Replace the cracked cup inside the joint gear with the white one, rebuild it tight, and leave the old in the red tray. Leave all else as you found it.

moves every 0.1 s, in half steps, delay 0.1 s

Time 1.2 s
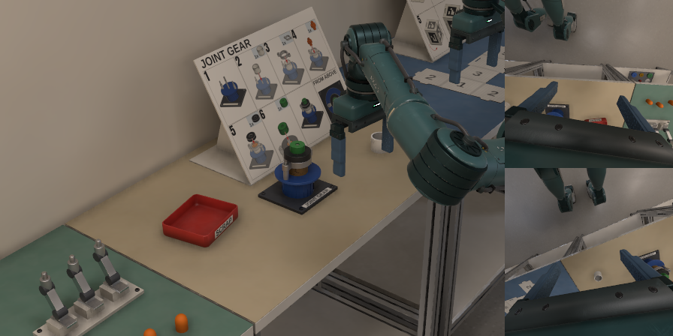C531 R603679637500600500424500435110e665638678 L541688564501600500424500435110e559649493

hold
B500501500
B501504501
B503508502
B504512503
B505515505
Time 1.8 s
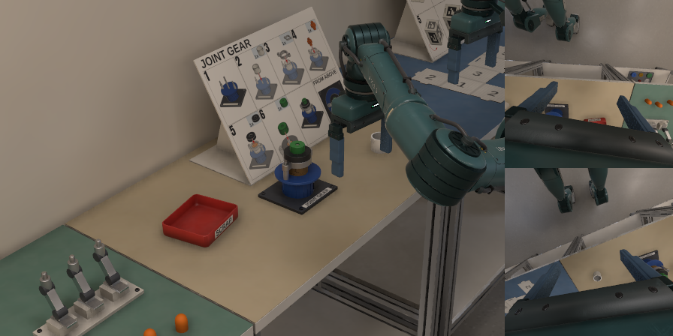C531 R601679636499600500424500435110e661638677 L539688562501600500424500435110e557649491

B506519506
B507522506
B508526507
B509529508
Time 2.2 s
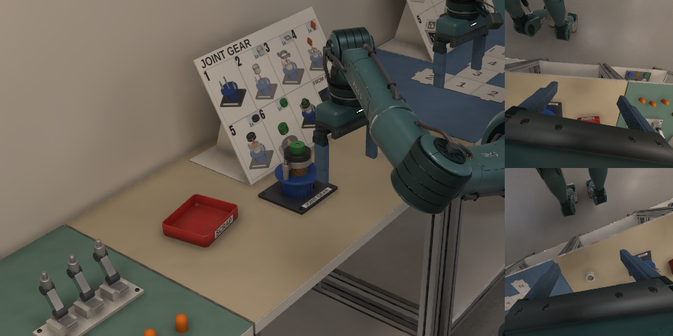C531 R591679632500600500425500433110e650638673 L531688557501600500425500433110e550649485

B510531509
B510533509
B511535510
B511537510
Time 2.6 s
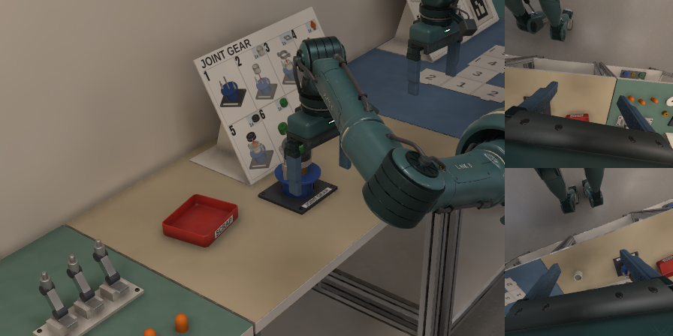C531 R577679624500600500427500431110e634638667 L518688547501600500427500431110e538649476

B512538510
B512538511
B512539511
B512539511
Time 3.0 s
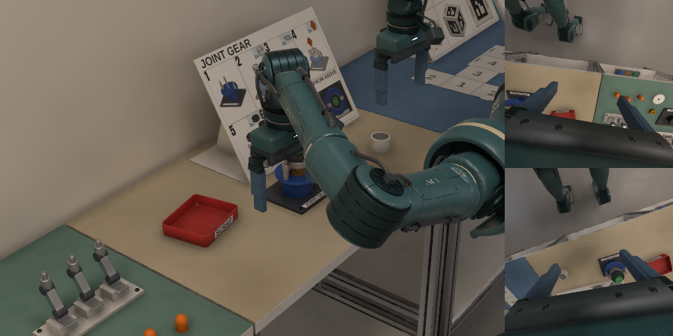C531 R557679613500600500430500429110e615638659 L501688534501600500430500429110e526649466

B512539511
B512538511
B512537510
B511535510
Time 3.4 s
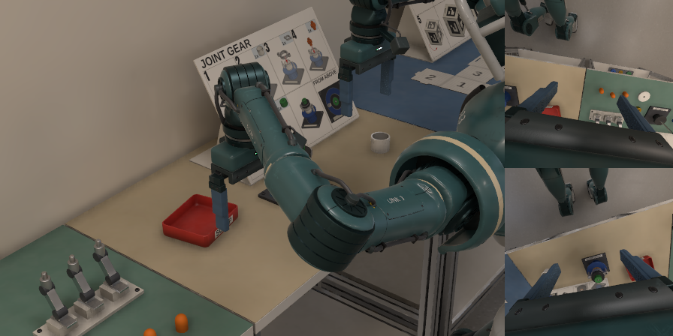C531 R540679603500600500432500427110e596638651 L487688522501600500432500427110e513649454

B510533509
B509531509
B509528508
B508525507
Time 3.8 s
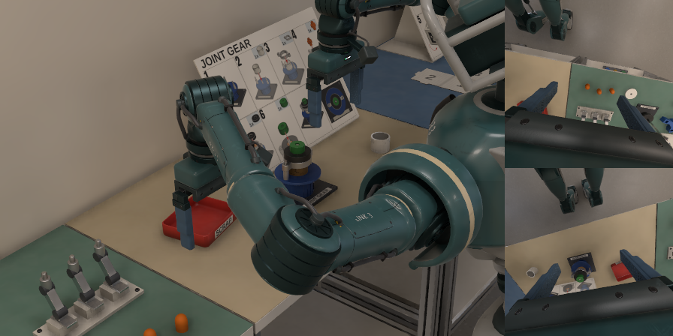C531 R526679594500600500434500425110e581638643 L475688512501600500434501425110e504649445

B507522506
B506519505
B505516504
B504512503
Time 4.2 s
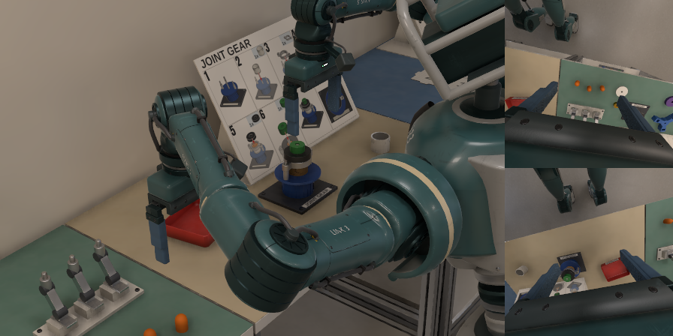C531 R518679588500600500435500424110e572638638 L468688505501600500435501424110e498649439

B503508503
hold
hold
hold
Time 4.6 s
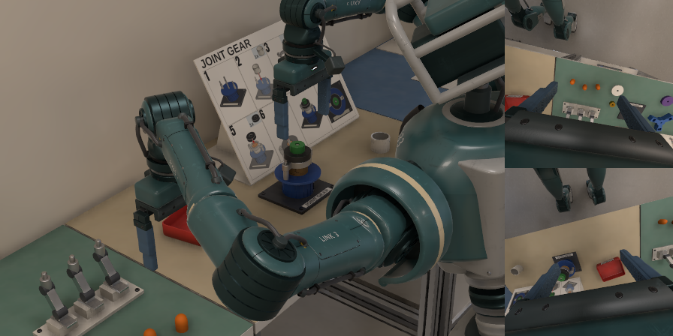C531 R516679587500600500436500423110e570638637 L466688504501600500436500423110e496649437

hold
hold
R500504504500516500500
R500508513500536500492
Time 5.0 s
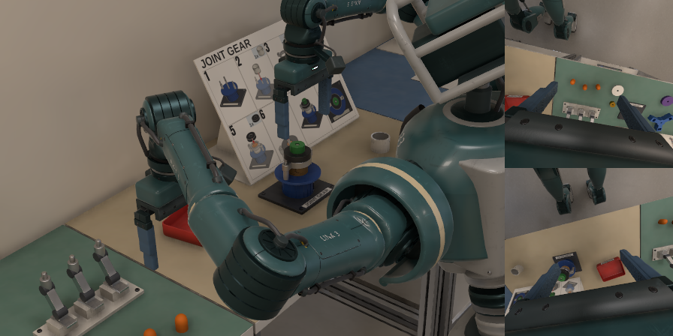C531 R516679587500600500435500424110e570637638 L466688504501600500436500423110e496649437

R498514524500564500500
R499520531501590498489
R501524537501608498500e526484507
R500524538500614500493e530482507
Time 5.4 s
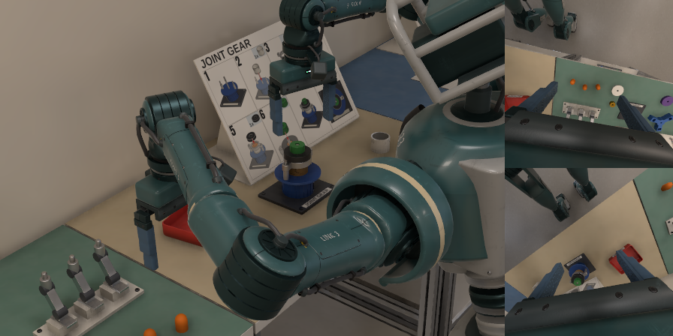C531 R516683592500600500405501469096e574636639 L466688504501600500436500423110e496649437

R499524540500616500500e528484508
R499524540500616500494e524488506
R497526539502616501500e523486503
R497526539502616501493e520488501
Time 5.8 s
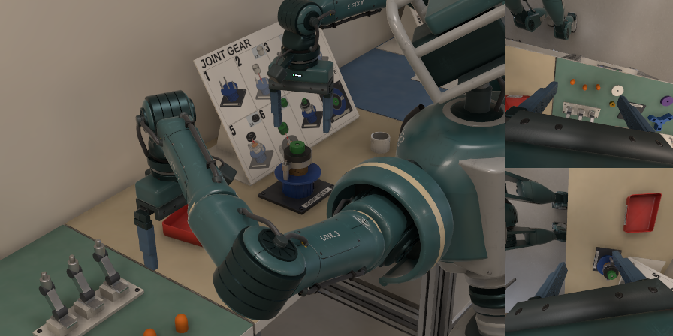C531 R515688601500600500414501552083e580633640 L466688504501600500436500423110e496649437

R499524540500616500500e518486500
R499524540500616500494
R499524540502616501500
R499526540502616501493
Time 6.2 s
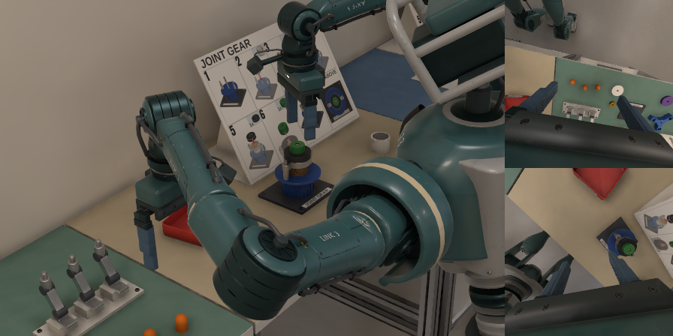C531 R515694610500600500494500600069e583630641 L466688504501600500436500423110e496649437

R499526540500616500500e511484492
R499524540500616500494
R498524538502616501500
R498524538500616500495
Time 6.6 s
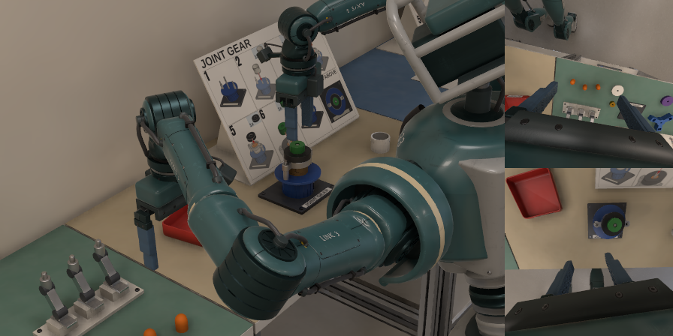C531 R515700619500600500572500569056e585627639 L466688504501600500436500423110e496649437

R499524540500614500500e501502503
R499526540501614498500e500518516
R499526540501616498500e501528523
R497526539500616500500e503530524
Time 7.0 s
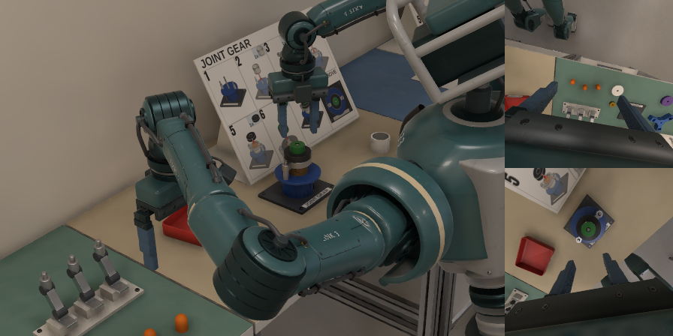C531 R514705628500600500600500491051e585630641 L466688504501600500436500423110e496649437

R498524538502612501500e502522517
R500522534503602499500
R500516525500578500500
R500510518500550500500
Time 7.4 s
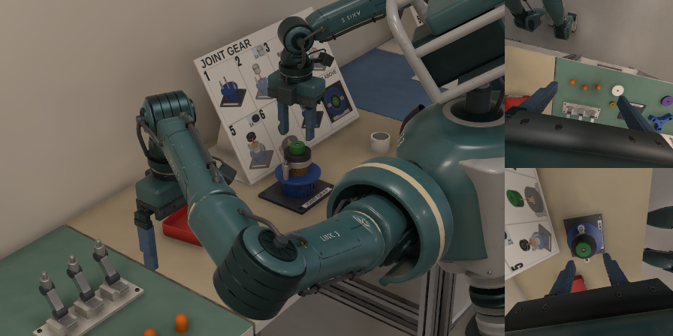C531 R514710635500600500568500427051e585633643 L466688504501600500436500423110e496649437

R500504509500524500500
hold
hold
R501520503500500500495
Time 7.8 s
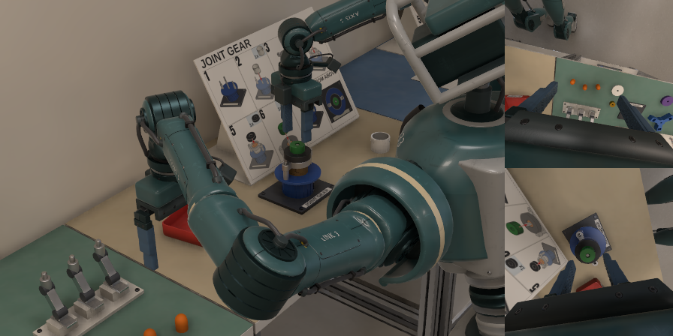C531 R514710636500600500560500420051e585632643 L466688504501600500436500423110e496649437

R502538505
R502542505
R501532503500500500460
R500518500500500500460
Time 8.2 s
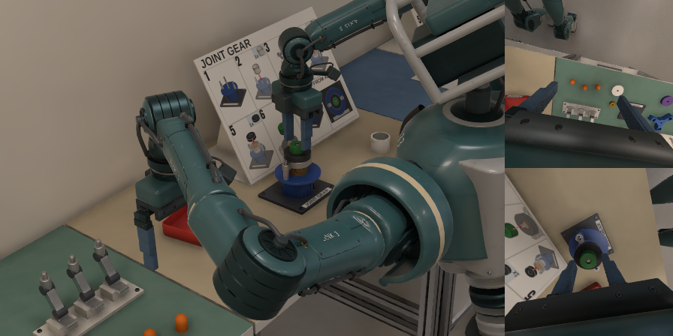C531 R514717637500600500560500420042e584635645 L466688504501600500436500423110e496649437

R501506498500500500462
hold
R500500500500492500500
R499500497500452500500e504518514
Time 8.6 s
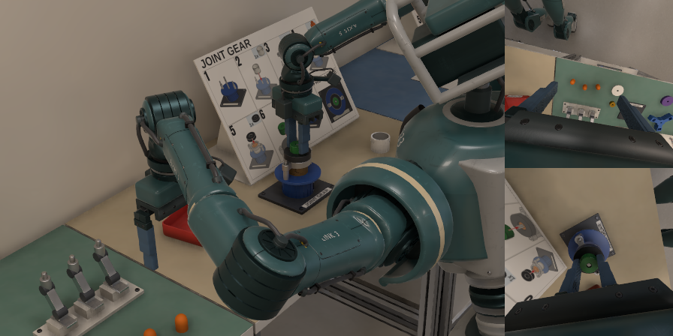C531 R514719637500600500561500421029e583636645 L466688504501600500436500423110e496649437

R499500497500408500500e511536526
R499500497500388500500
R499500497500384500500
R499500497500384500500
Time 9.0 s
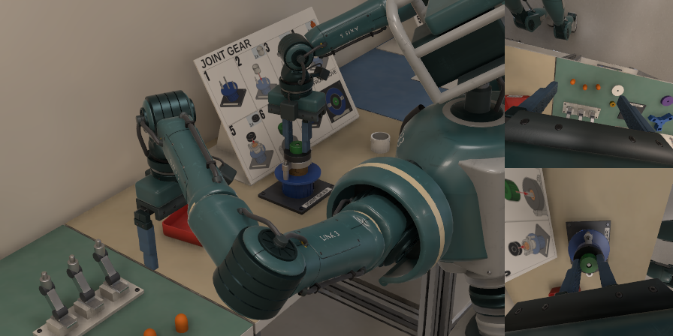C531 R514719637500600500596500473029e585643649 L466688504501600500436500423110e496649437

R499500497500382500500
R500500496498382499500
R502500496498384499500e504518509
R502500496498384499500
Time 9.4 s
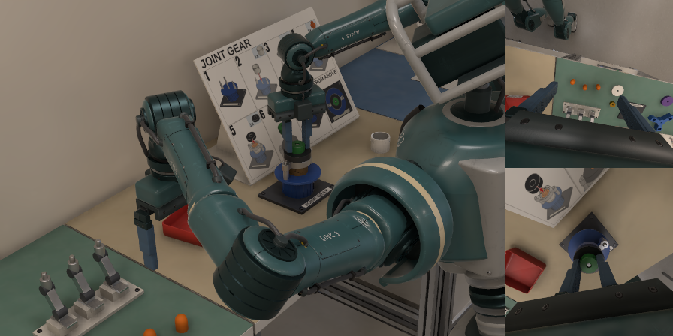C531 R514719637500600501584500555029e586647652 L466688504501600500436500423110e496649437

R502500496498382499500
R502500496498382499500
R502500496498384499500e502512505
R502500496498384499500
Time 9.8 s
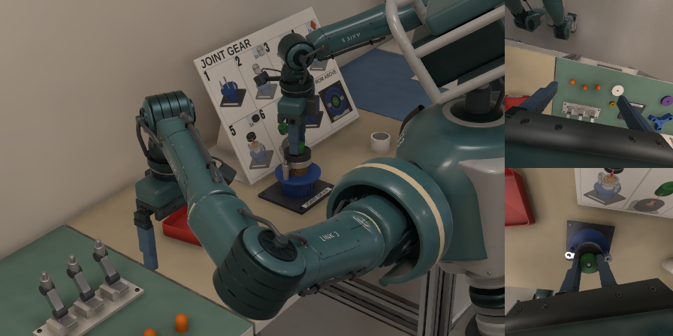C531 R514719637499600500503500600029e586651653 L466688504501600500436500423110e496649437

R502500496498384499500
R501500498498382499500
R501500498499382497500
R501500498499384497500e499508502
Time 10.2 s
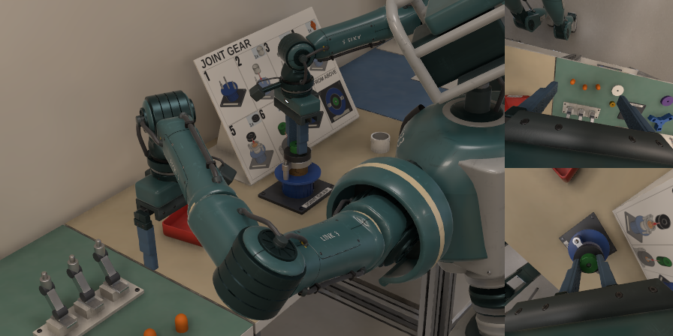C531 R514719637499600500426499567029e587655655 L466688504501600500436500423110e496649437

R501500498498384499500
R501500498498384499500
R501500498498384499500
R501500498498384499500
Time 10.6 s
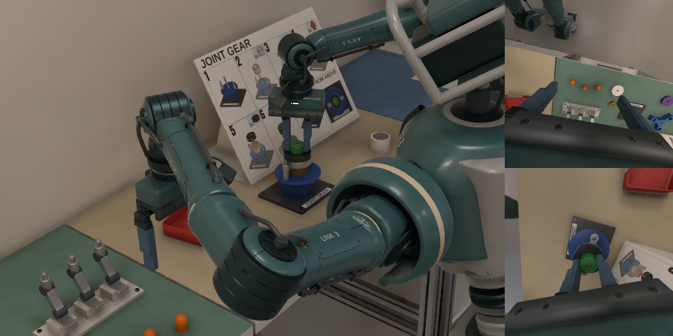C531 R514719637500600500400500499029e587657655 L466688504501600500436500423110e496649437

R501500498500384500500e497506501
R499500497500386500500
R499500497501386498500
R499500497501384498500
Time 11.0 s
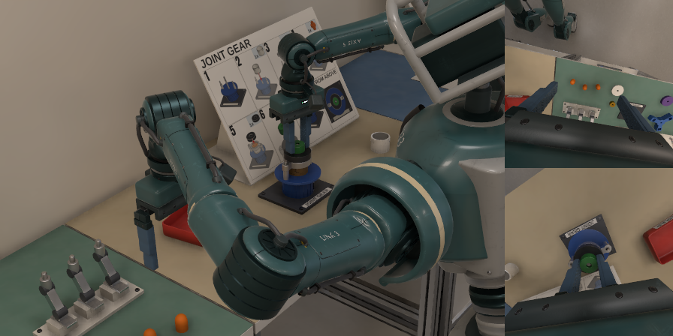C531 R514719637500600500435500424029e587659656 L466688504501600500436500423110e496649437

R499500497500392500500
R499500497500432500500
R499500497500474500500
hold
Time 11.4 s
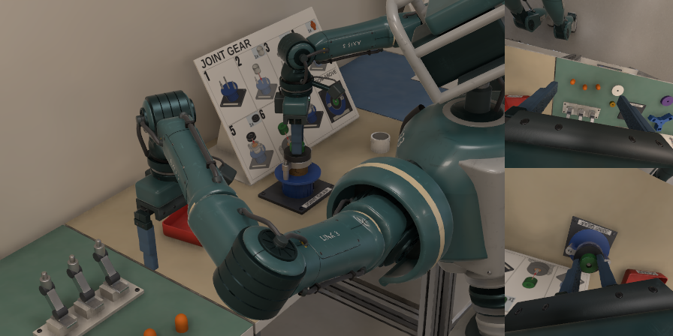C531 R514718637500600500491500400029e587661656 L466688504501600500436500423110e496649437

hold
R499500497500500500511
hold
hold
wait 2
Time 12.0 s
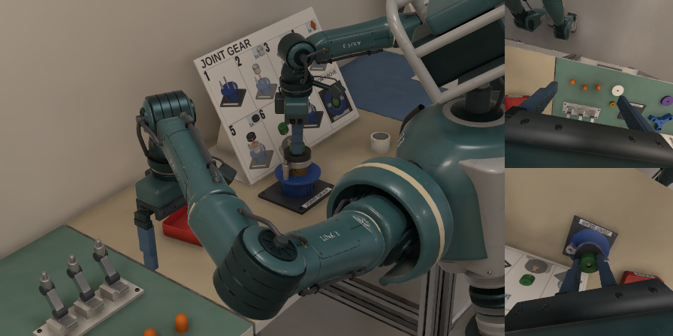C531 R514718637500600500492500400037e587661656 L466688504501600500436500423110e496649437

hold
R500500500500510500500e501490498
R500500500500550500500
R500500500500594500500
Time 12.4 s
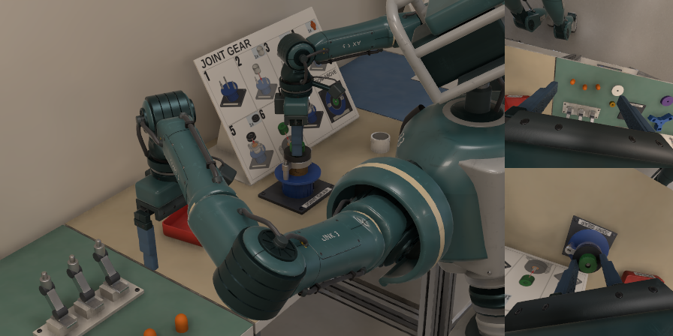C531 R514718636500600500477500403040e587660656 L466688504501600500436500423110e496649437

R499500502501616498500
R499500502500620500500e497486496
R500500500500620500500
R501500498500620500500
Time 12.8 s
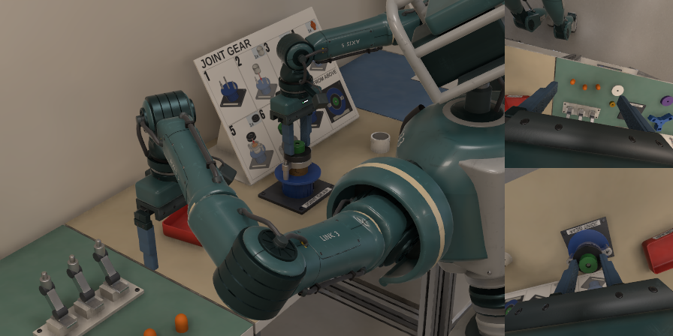C531 R514719637500600500411500455040e587658655 L466688504501600500436500423110e496649437

R500500500500620500500
R500500500500620500500e500484496
R500500500500622500500
R500498500500622500500
